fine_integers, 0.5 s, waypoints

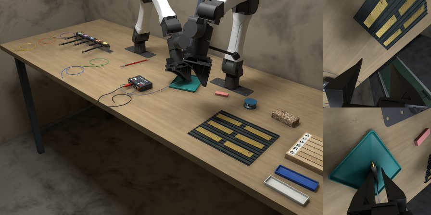R 173 137 21, 13 38 -91, 14 91 40, 23. L 358 356 152, 35 6 -93, 77 55 33, 75. Camera 1233 949 685, -63 -58 -52, -68 73 1
17337,13681,2093,2573,29672,6110,2252,35752,35592,15219,13354,25023,3207,7500

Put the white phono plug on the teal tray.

16625,12026,8532,2573,29662,6133,2246,35763,35574,15225,13355,24989,3206,7500
